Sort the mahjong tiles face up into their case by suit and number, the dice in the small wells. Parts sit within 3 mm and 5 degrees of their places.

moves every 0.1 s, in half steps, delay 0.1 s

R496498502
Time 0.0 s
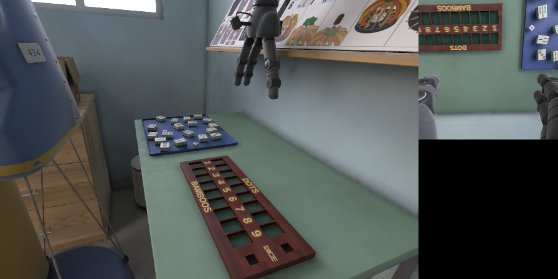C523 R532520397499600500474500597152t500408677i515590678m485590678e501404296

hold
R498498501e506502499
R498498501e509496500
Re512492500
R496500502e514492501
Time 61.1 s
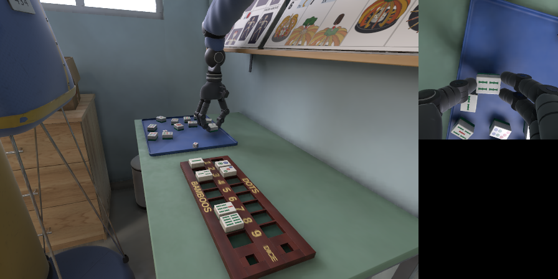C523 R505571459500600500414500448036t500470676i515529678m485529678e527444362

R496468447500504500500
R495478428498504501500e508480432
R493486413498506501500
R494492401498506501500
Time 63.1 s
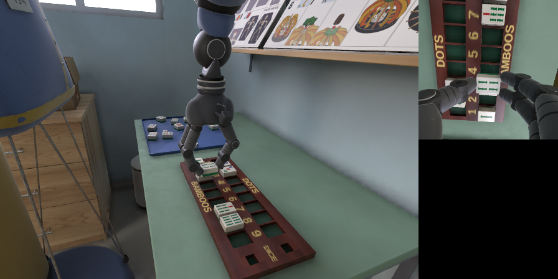C523 R501566366500600500406500466036t500470676i515529678m485529678e515440268

R498526496
R498514501
hold
R496498502
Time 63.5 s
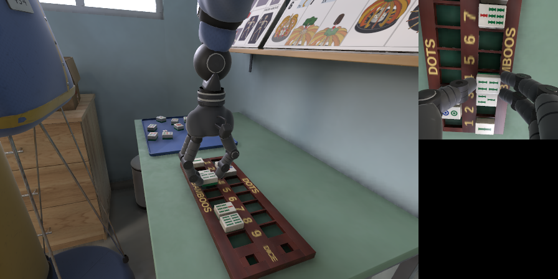C523 R501571365500600500406500466036t500470676i515529678m485529678e515443268

hold
hold
hold
R499502503
R498504501
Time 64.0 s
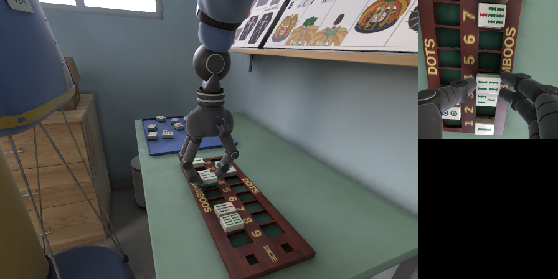C523 R501571365500600500406500466036t500470676i515529678m485529678e515444268

R496506502
R496506502
R498506501
R498504501
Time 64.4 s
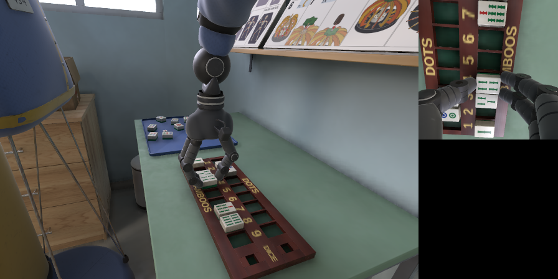C523 R501573365500600500406500466036t500470676i515529678m485529678e516445268

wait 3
Rt500503499i500497499m500497499
Rt500499500i500499500m500499500
Rt500498500i500502500m500502500
Rt500498500i500503500m500503500
Rt500497500i500505500m500505500
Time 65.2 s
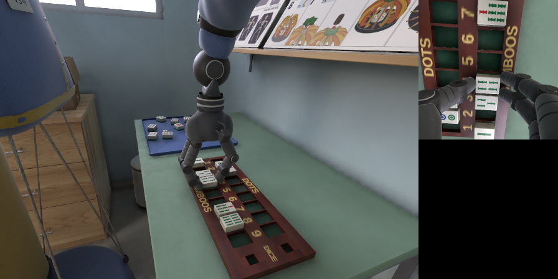C523 R501574365500600500406500466038t500468677i515529678m485529678e516446268

Rt500495500i500506500m500506500
hold
hold
hold
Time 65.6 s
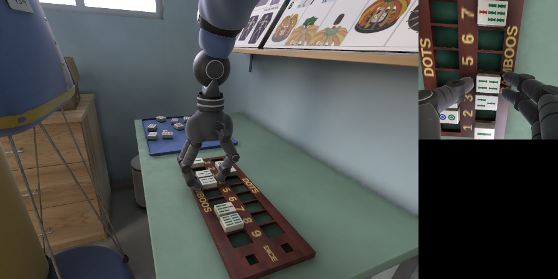C523 R501574365500600500406500466050t500463677i515536678m485536678e516446268

hold
R498490501
R498478501
R496468505500502500500e493478492
R491466512500506500500
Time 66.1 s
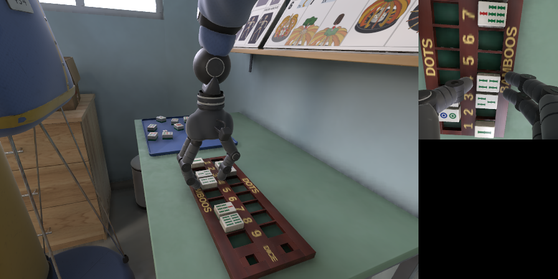C523 R501572365500600500406500466051t500463677i515536678m485536678e515444268

R485470522500514500500
R477476533500522500500
R469484540500530500500
R464492547500534500500
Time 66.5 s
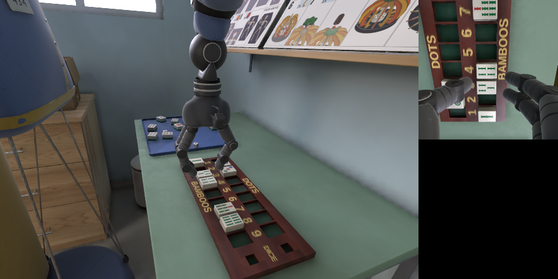C523 R498566369500600500403500476051t500463677i515536678m485536678e517440272

R462496552500536500500e525500559
R462498552500538500500e524500562
R462498552501538502500e521502559
R462498552501538502500
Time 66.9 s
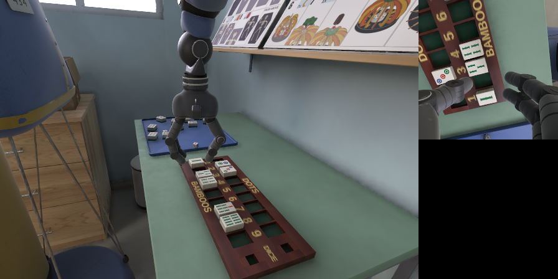C523 R490565380501600500400501506051t500463677i515536678m485536678e523439289

R462496552500536500500
R462498552500536500500
R461498551500538500500
R460498552500538500500
